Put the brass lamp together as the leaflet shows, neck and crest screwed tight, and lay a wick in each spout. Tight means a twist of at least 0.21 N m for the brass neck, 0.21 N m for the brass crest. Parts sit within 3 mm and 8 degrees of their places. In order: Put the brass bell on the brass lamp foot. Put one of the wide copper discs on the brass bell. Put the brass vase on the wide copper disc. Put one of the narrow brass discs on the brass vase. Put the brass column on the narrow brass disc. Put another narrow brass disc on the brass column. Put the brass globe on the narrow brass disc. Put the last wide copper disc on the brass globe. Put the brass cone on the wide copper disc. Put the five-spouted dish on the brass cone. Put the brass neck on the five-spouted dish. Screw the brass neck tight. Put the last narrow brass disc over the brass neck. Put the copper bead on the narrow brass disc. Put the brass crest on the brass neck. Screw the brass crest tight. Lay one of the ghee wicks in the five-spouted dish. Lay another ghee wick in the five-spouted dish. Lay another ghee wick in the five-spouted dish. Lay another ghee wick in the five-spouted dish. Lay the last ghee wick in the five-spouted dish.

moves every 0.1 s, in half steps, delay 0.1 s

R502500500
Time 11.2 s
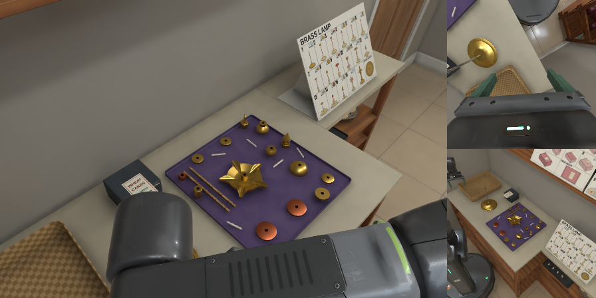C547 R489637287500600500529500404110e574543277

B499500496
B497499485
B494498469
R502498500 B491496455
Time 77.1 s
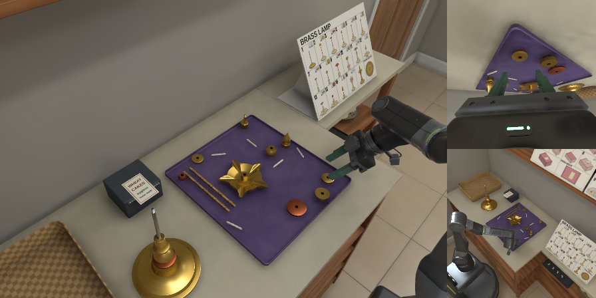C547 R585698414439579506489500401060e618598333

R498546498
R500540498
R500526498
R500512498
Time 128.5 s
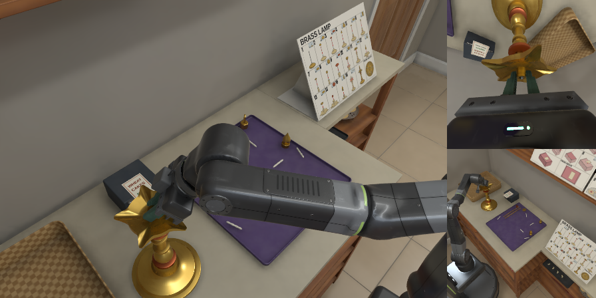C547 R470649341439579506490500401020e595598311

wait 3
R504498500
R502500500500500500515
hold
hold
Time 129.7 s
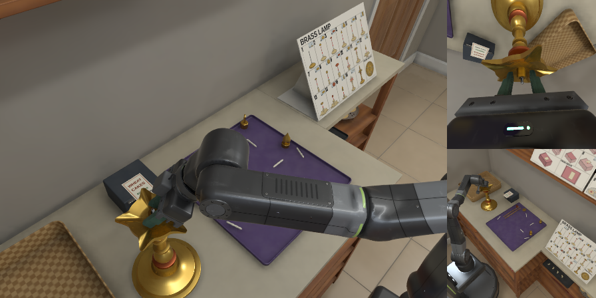C547 R470650342439579506490500401035e594598311

R530462497
R544444496
R548440496
R538452496
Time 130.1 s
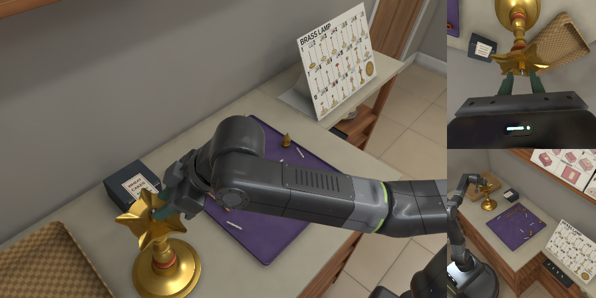C547 R477642341439579506490500401035e600597311

R522472497
hold
hold
hold
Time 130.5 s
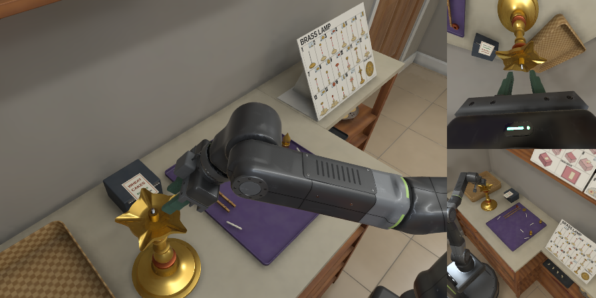C547 R481637340439579506490500401035e605596310

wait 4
R500498500
R500492500e498492500
R502482500e500482500
R502472500e500472500
R502464500e500464500
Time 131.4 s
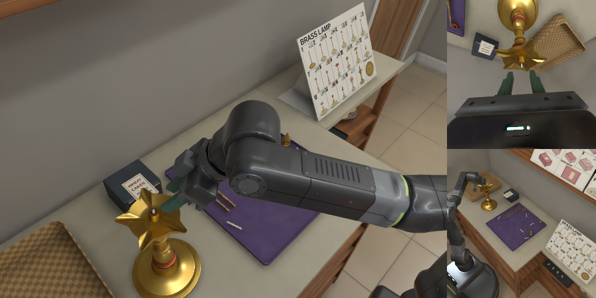C547 R480635340439579506490500401035e605594310

R502456500e500458500
R502448500e500456500
R502446500e498458500
R502452500e498458500
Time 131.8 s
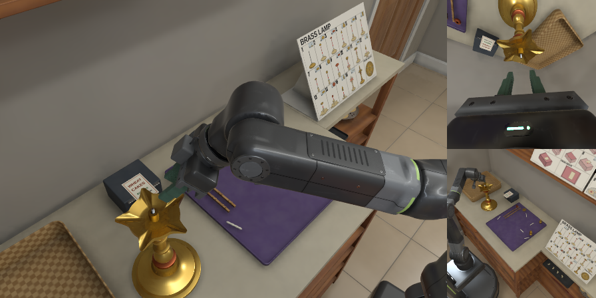C547 R480627340439579506490500401035e605586310

R502454500e498458500
R502458500e500458500
R502458500e500458500
R502456500e500458500
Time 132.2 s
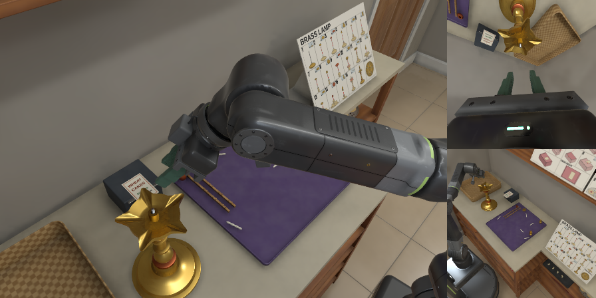C547 R480616340439579506490500401035e605577310

R502456500e500458500
R502458500e500458500
R502458500e500458500
R502460500e500458500
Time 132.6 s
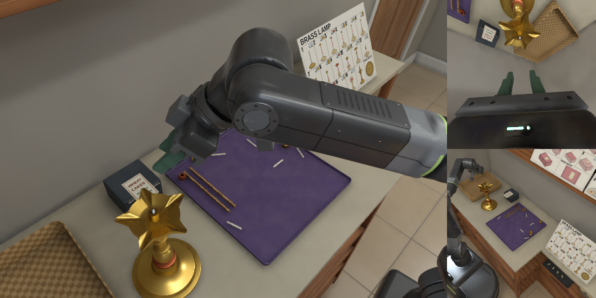C547 R480607340439579506490500401035e605568310

R502458500e500458500
R502458500e500458500
R502456500e498458500
R502458500e498458500
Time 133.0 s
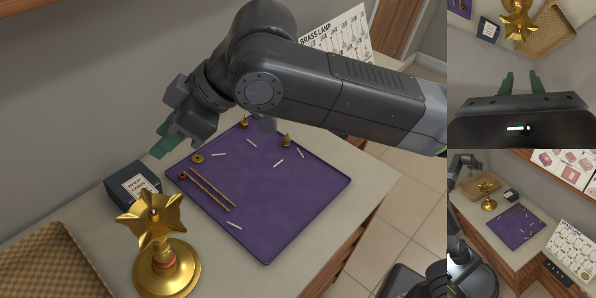C547 R480598340439579506490500401035e605559310

R502456500e498458500
R502456500e498458500
R502456500e500458500
R502460500e500458500
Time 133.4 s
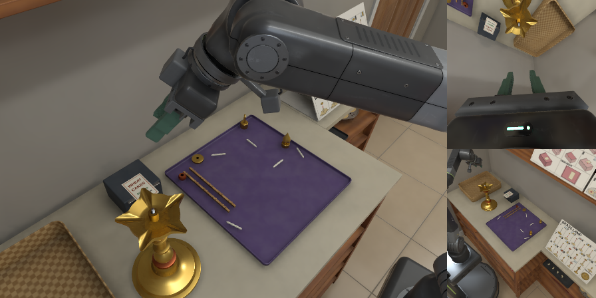C547 R480589340439579506490500401035e605550310

R502458500e500458500
R502458500e500458500
R502456500e498458500
R502456500e498458500
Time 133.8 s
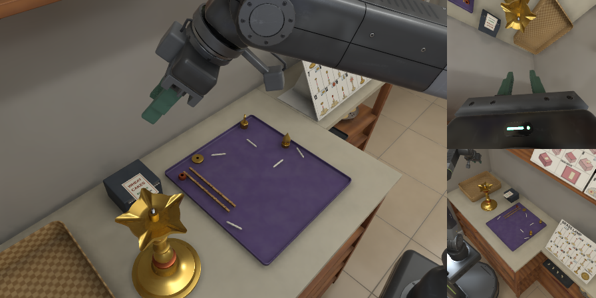C547 R480580340439579506490500401035e605541310

R502458500e500458500
R502464500e500458500
R502472500e500460500
R502480500e500472500
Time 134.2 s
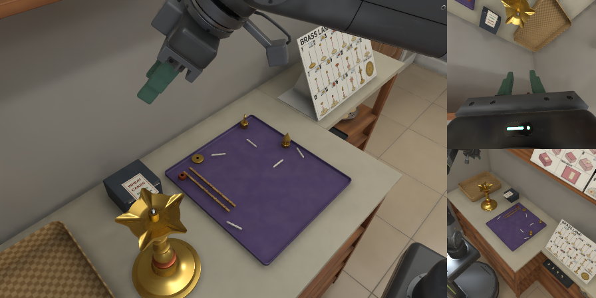C547 R480572340439579506490500401035e605532310

R502488500e500488500
hold
hold
R502498502
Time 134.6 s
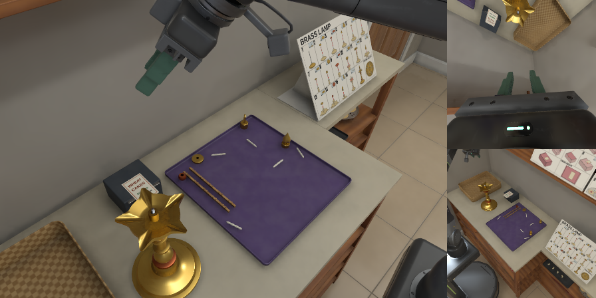C547 R480569340439579506490500401035e605529310

hold
R502498500500500500506
R506506506500500498500
R509516518
R516536543500504494500
R523556565500506490500
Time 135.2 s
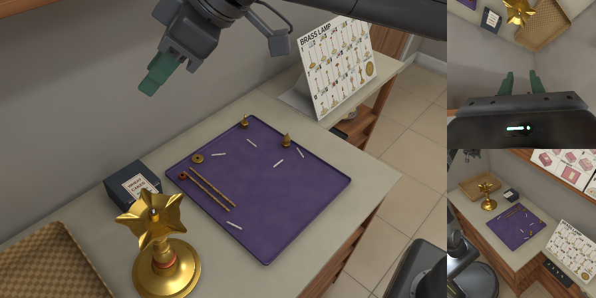C547 R481571342439579506490500401035e605529310

R528574581499506488500
R532582590497506488500
R536584594499508488500
R536584594499508486500
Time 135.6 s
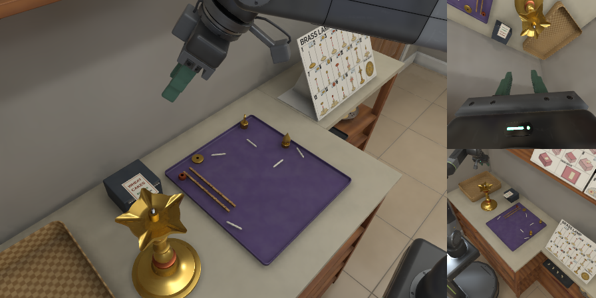C547 R486586358446584508485500401041e601529314

R536584594499508486500
R534586594499508486500
R534586594499508486500
R534584594497510486500
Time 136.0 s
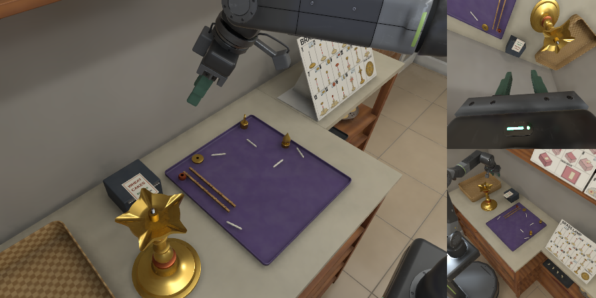C547 R493604378455589509480500402041e594532321

R534584592497510488500
R534584592499508488500
R534584592499508486500
R534584592497508486500
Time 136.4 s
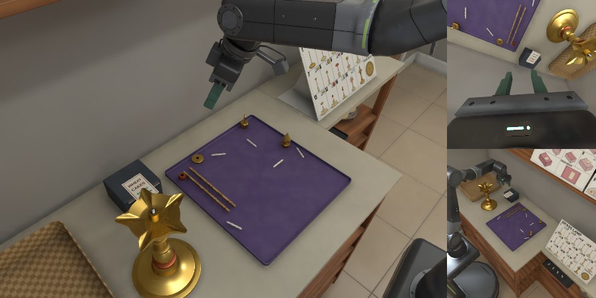C547 R500623398465593509474500403041e584537332

R534584592497508488500
R534584592497508488500
R534584592497508488500
R534584592497508488500
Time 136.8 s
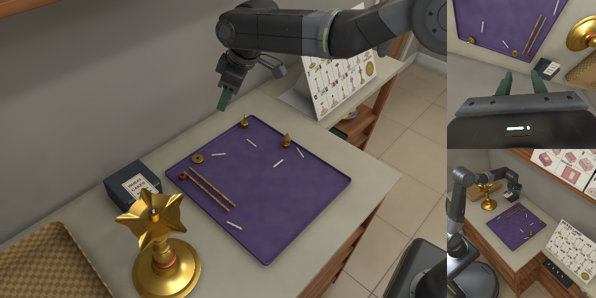C547 R506639416473596508469500405041e575546347

R534584592497508488500
R534582590497508486500
R532582590497506488500
R532584590497506488500
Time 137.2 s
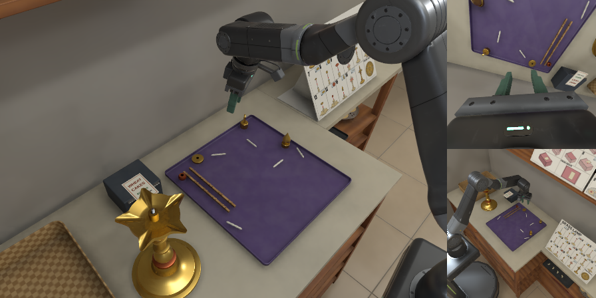C547 R514660438484599506463499407041e568560364

R534584592497508488500
R532584590497508488500
R530578585496508490500
R528572579496508490500
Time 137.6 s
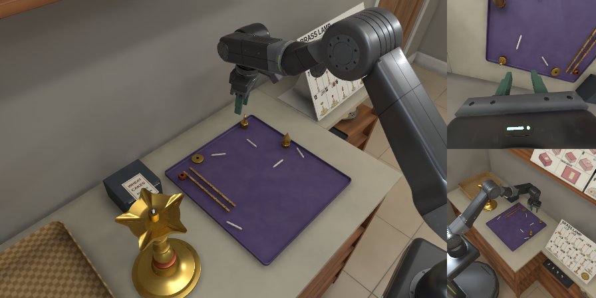C547 R521678458494600503458500409041e563580381

R523556561498506492500
R514536537498502494500
R507514516
R504504504
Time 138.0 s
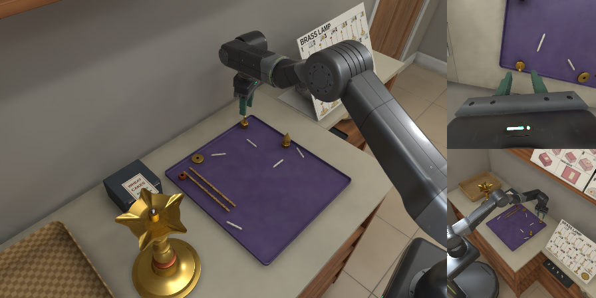C547 R525690471500600500455500411041e562600392

hold
hold
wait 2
R498496496
hold
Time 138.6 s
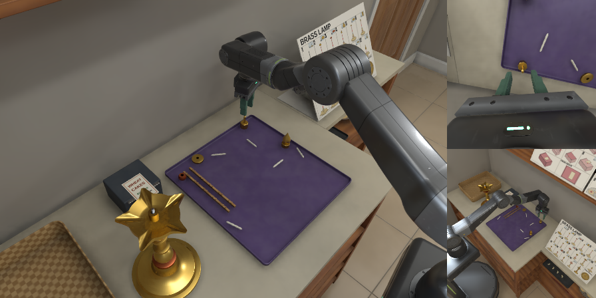C547 R526691472500600500455500411041e562601392

hold
R500498496
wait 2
R500508496
R502520496
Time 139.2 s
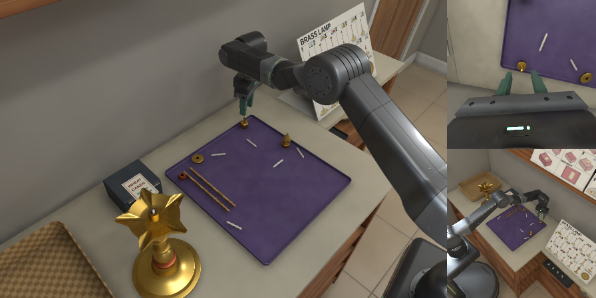C547 R526691472500600500455500411041e562601392

R502538496
R502550498
R500556498
R500556498
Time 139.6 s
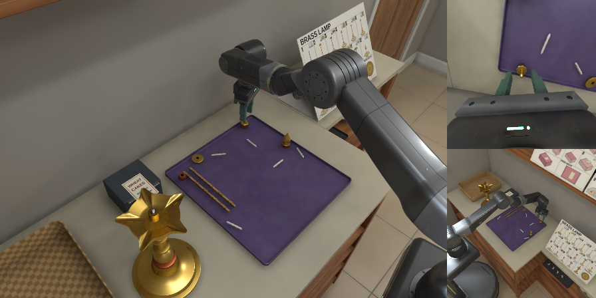C547 R526699471500600500455500411041e561605393

R500546496
R500532496
R500514498
hold
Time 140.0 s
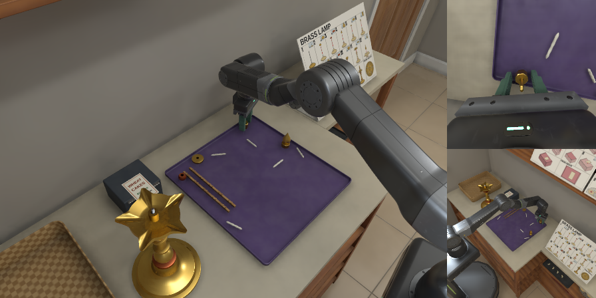C547 R526709471500600500455500411041e560611394

hold
hold
R500498498500502500460
hold
hold
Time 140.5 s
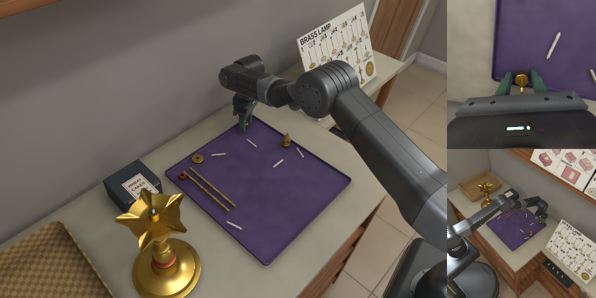C547 R526710472500600500454500411041e560612394

hold
hold
hold
R500492498
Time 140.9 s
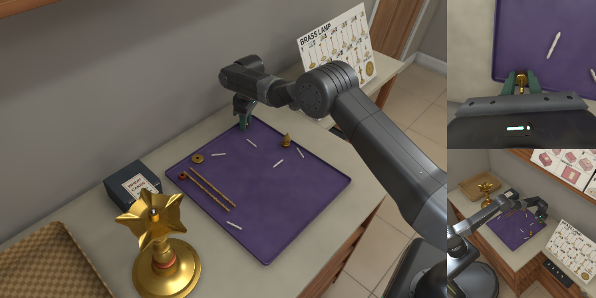C547 R526710472500600500454500411026e560612394

R500480498
R500462494502496500500
R495440482500488500500
R488426465500476500500
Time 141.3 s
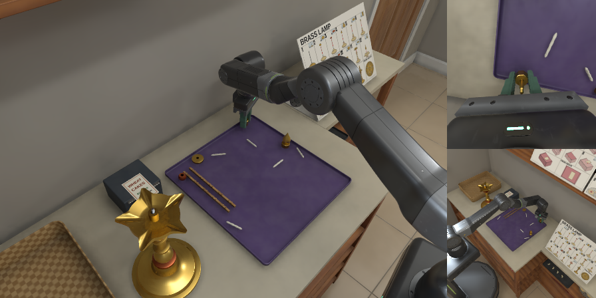C547 R526705471500600500456500410025e561609394

R479424443500458500500
R471432425500444500500
R466442414500438500500
R464448410500436500500
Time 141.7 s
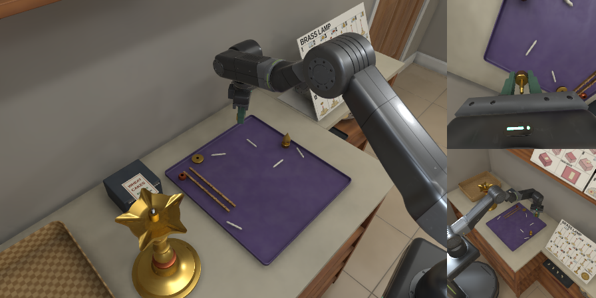C547 R520690459500600500488500401025e560592386

R464450410500434500500
R464450410500432500500
R464450410500434498500
R464450410498434498500
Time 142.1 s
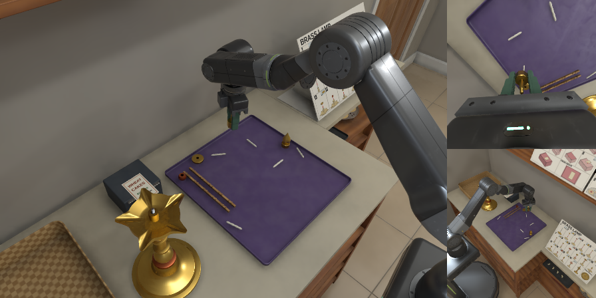C547 R512680440500600501536501407025e558577373

R464450412498434500500
R464452412500434500500
R464450410500434500500
R464450410500434500500
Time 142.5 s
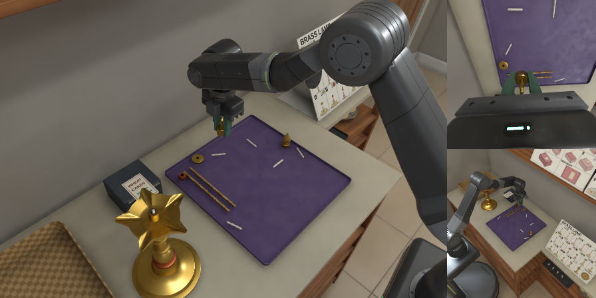C547 R505670421500600501576500435025e557566361

R464450412498434500500
R464452410498432500500
R462452410500432500500
R464452410500434500500
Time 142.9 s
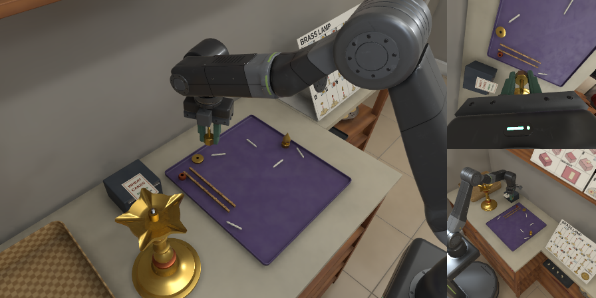C547 R496660402500600500598500479025e557558348

R464450410500434500500
R464450410498434500500
R464450410498434500500
R464452410498434500500
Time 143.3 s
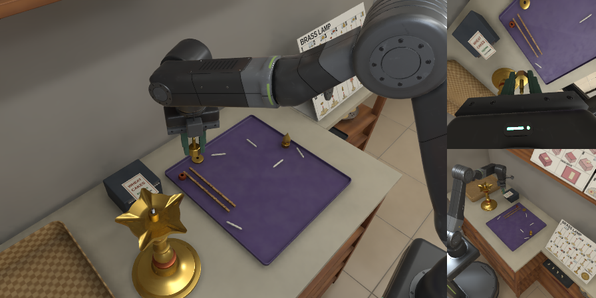C547 R488650383500600500596499528025e558553337

R464452410500434500500
R464452408500434502500
R462452402498436502500
R460458400498442500500
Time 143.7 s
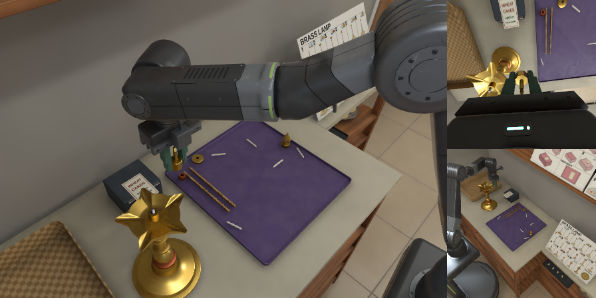C547 R480640364500600501571500570025e558549327

R462470402500456500500
R468482414500472500500
R479492439
R488498465498496500500
